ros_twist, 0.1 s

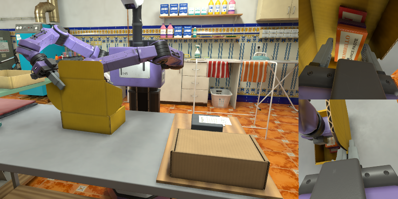R 590 -169 999, 2 71 -70, 100 -3 0, 7. L 504 -74 853, 0 9 -100, -100 4 0, 68. Base. Camera 1299 374 1166, -94 -22 -27, -23 97 0

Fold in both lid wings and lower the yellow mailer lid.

right_twist: {linear: {x: 0.000, y: 0.000, z: 0.000}, angular: {x: 0.00, y: 0.00, z: 0.00}}
right_gripper: {position: 0.000}
left_twist: {linear: {x: -0.006, y: 0.023, z: 0.147}, angular: {x: 0.00, y: 0.00, z: 0.00}}
left_gripper: {position: 0.068}
cmd_vel: {linear: {x: 0.000, y: 0.000}, angular: {z: 0.00}}
